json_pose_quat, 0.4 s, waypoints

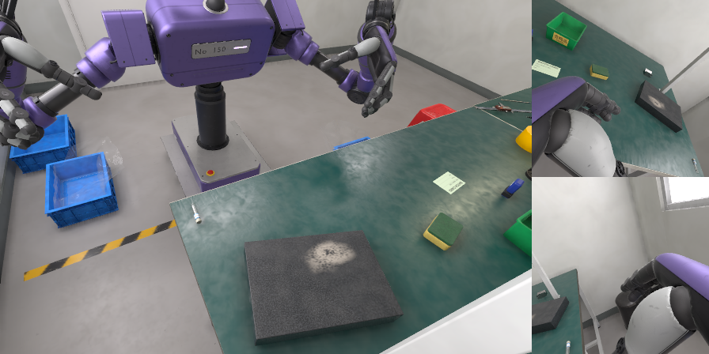R 637 -558 236, 56 59 -58, 77 -62 11, 168, tips 26 -18 216, 35 182 218, 7 171 219, -22 178 214, -49 179 181. L 747 218 225, 8 -90 -43, -94 -21 25, 168, tips 26 18 216, 37 -182 218, 7 -183 219, -22 -184 213, -49 -181 180. Camera 1315 -426 590, -59 39 -71, 47 88 9
{"right": {"position": [0.637, -0.558, 0.236], "rotation": [0.151, -0.791, -0.407, -0.431], "gripper": 0.168, "thumb": [0.026, -0.018, 0.216], "index": [0.035, 0.182, 0.218], "middle": [0.007, 0.171, 0.219], "ring": [-0.022, 0.178, 0.214], "little": [-0.049, 0.179, 0.181]}, "left": {"position": [0.747, 0.218, 0.225], "rotation": [0.411, 0.700, -0.476, 0.338], "gripper": 0.168, "thumb": [0.026, 0.018, 0.216], "index": [0.037, -0.182, 0.218], "middle": [0.007, -0.183, 0.219], "ring": [-0.022, -0.184, 0.213], "little": [-0.049, -0.181, 0.180]}}

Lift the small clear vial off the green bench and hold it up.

{"right": {"rotation": [0.150, -0.791, -0.407, -0.432], "gripper": 0.122, "index": [0.027, 0.182, 0.217], "middle": [0.011, 0.076, 0.137], "ring": [-0.017, 0.069, 0.122], "little": [-0.037, 0.067, 0.112]}, "left": {"position": [0.747, 0.218, 0.224]}}
